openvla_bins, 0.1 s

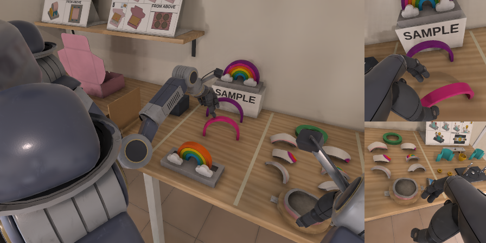R 252 171 401, -15 59 79, 91 -23 34, 58, tips 15 10 124, 23 83 125, 6 83 125, -10 40 66, -22 39 59. L 134 -48 885, 42 81 42, -22 53 -82, 55, tips 15 -11 124, 24 -81 125, 6 -81 125, -10 -40 66, -21 -39 60. Base. Camera 576, -1 -84 -55

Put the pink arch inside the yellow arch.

128 128 128 128 128 128 154 128 128 128 128 128 128 128 128 128 128 128 128 128 128 128 131 134 131 128 128 128 85 128 128 128 128 129 128 128 129 128 128 128 128 128 128 128 128 128 128
